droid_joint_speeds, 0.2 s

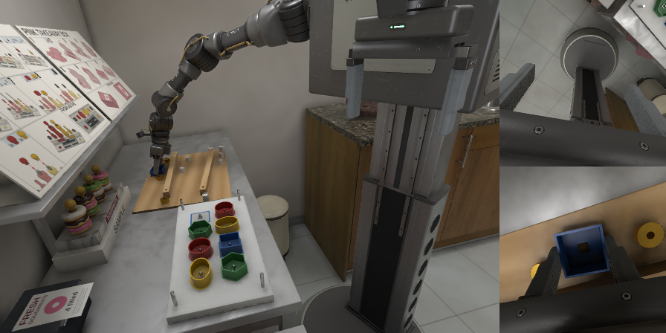R joints 64 72 -116 58 -25 9 -57, 401 -766 36, 24 -16 -96, -56 -83 0, 51. L joints 138 17 -115 144 -48 21 -146, 321 138 396, 0 0 -100, 0 -100 0, 110. Torso joints 896. Base. Camera 681 302 506, -52 -73 -44, -79 61 -8

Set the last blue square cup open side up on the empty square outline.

[0.32, 0.22, 0.04, 0.28, -0.31, -0.13, -0.15, 0.57, 0.00, 0.00, 0.00, 0.01, 0.00, 0.00, 0.00, 0.00, 0.000, 0.000, 0.000, 0.00]
